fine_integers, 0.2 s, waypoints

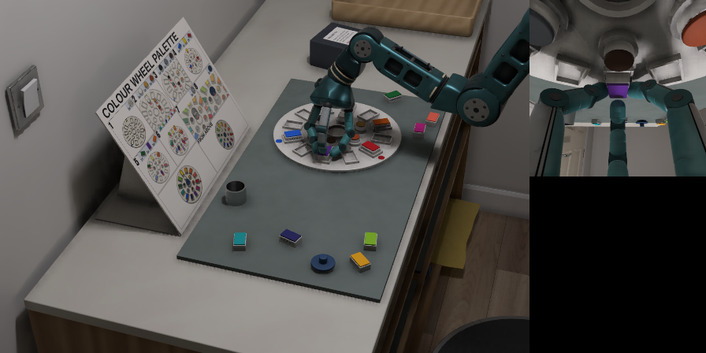R 531 47 45, 0 56 -83, -87 41 28, 17, tips 0 -20 152, 18 10 152, -8 5 147. Base. Camera 103 1583 1121, 28 -76 -58, -94 -33 -3
53149,4720,4526,-13819,23787,7263,1706,0,-2037,15152,1809,1045,15187,-800,462,14734,0,0,0

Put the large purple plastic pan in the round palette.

53206,4546,4252,-13530,23505,7697,234,0,-1379,14844,1034,301,14754,-782,429,14717,105,1,3
